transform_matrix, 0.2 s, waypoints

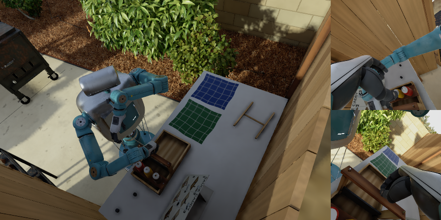R 485 -82 234, -1 1 -100, -7 100 1, 0, tips 17 43 121, 21 54 123, 4 58 124. L 359 -147 425, 1 0 -100, -40 92 0, 61, tips 15 -9 124, 21 -84 126, 4 -84 126. Base. Camera 977 -285 1330, -47 36 -81, 75 65 -15
right matrix: -0.997 -0.075 -0.009 0.485 -0.075 0.997 0.007 -0.082 0.008 0.008 -1.000 0.234; gripper: 0.000; thumb: 0.017 0.043 0.121; index: 0.021 0.054 0.123; middle: 0.004 0.058 0.124
left matrix: -0.917 -0.399 0.012 0.359 -0.399 0.917 0.000 -0.147 -0.011 -0.005 -1.000 0.425; gripper: 0.061; thumb: 0.015 -0.009 0.124; index: 0.021 -0.084 0.126; middle: 0.004 -0.084 0.126
base: 0.000 0.000 0.000

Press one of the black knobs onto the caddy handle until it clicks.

right matrix: -0.997 -0.079 -0.008 0.484 -0.079 0.997 0.021 -0.082 0.006 0.021 -1.000 0.234; gripper: 0.011; thumb: 0.015 0.033 0.124; index: 0.021 0.060 0.125; middle: 0.004 0.061 0.125
left matrix: -0.917 -0.400 0.006 0.358 -0.400 0.917 0.003 -0.147 -0.007 0.001 -1.000 0.425
